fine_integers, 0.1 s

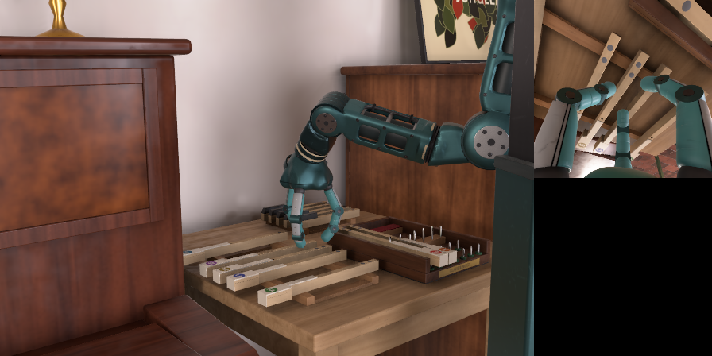R 263 323 63, -1 0 -100, -84 -54 0, 43, tips 0 -20 153, 30 17 152, -31 18 152. Base. Camera -845 481 371, 98 -7 -17, -8 -100 -2
26313,32345,6280,27553,-15032,-73,4341,0,-1976,15250,3030,1750,15220,-3054,1763,15245,0,0,0

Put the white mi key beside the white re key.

26312,32355,5221,27556,-15062,-93,4352,0,-1970,15180,2985,1766,15213,-3008,1779,15238,24,-1,-4
